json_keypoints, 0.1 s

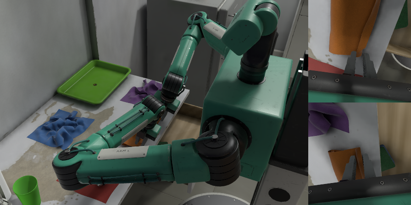R 405 -175 780, 25 -1 -97, -97 1 -26, 17. L 416 7 780, 26 1 -97, -97 0 -26, 16. Base. Camera 14 796 1692, 31 -72 -62, -91 -40 1
{"right": {"points": [374.0, -173.7, 895.9, 422.3, -174.7, 784.5, 387.0, -174.4, 775.2]}, "left": {"points": [385.5, 6.0, 896.1, 398.7, 6.9, 775.5, 433.7, 6.8, 784.7]}, "base": [0.0, 0.0, 0.000]}

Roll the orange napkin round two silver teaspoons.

{"right": {"points": [375.5, -174.0, 910.0, 420.0, -175.0, 796.7, 379.9, -174.6, 788.4]}, "left": {"points": [385.6, 8.1, 910.4, 389.9, 9.0, 788.7, 430.6, 8.9, 797.2]}, "base": [0.2, 0.0, 0.000]}
